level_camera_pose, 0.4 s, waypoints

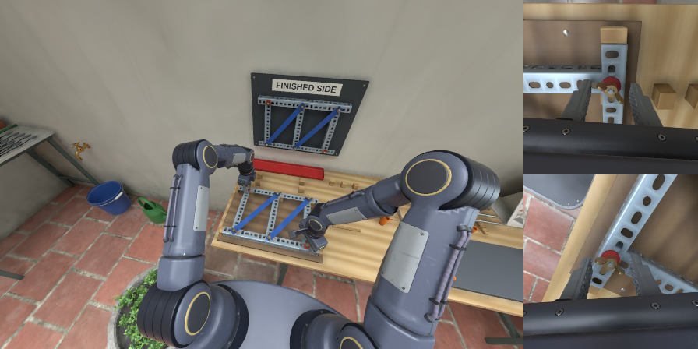R 188 719 281, 0 100 0, -38 0 93, 46. L -75 722 583, 0 100 0, 29 0 96, 46. Base. Camera 1592, 0 73 68, 100 0 0
R547680320500600500462500593046 L481680396500600500529500596046 B500500500

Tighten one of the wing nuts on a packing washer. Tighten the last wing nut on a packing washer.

R547680320500600500424500565000 L481680396500600500482500598000
